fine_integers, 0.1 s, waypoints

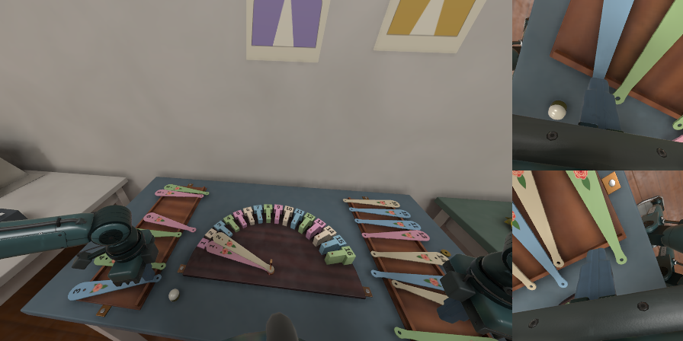R 283 -356 103, 0 -1 -100, -97 25 0, 0. L 307 323 42, 0 0 -100, 96 27 0, 0. Base. Camera 117 10 533, 82 10 -56, 11 -99 0
28279,-35632,10337,19164,-24839,87,0,30668,32318,4218,18945,25052,20,0,0,0,0

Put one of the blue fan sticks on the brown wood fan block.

28329,-35630,10365,19162,-24839,84,0,30671,32311,4050,18901,25016,127,2400,29,-6,2
